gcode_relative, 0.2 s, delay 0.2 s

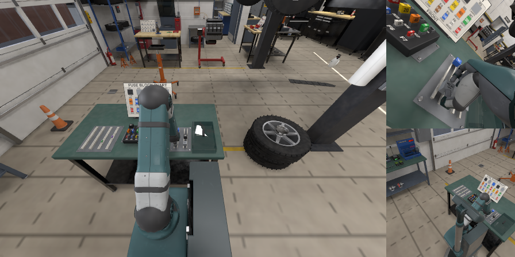R 70 -495 46, 0 0 -100, -1 -100 0, 13, tips 18 27 107, 18 65 108, 7 43 71. Base. Head -90 47. Camera -60 92 817, 0 -69 -73, -100 0 0

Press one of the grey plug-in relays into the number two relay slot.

G91 G1 X-0.1 Y-32.7 Z15.2 A0.0 B0.0 C0.0 S0.0
M100 (middle) 0.0 0.1 -1.7
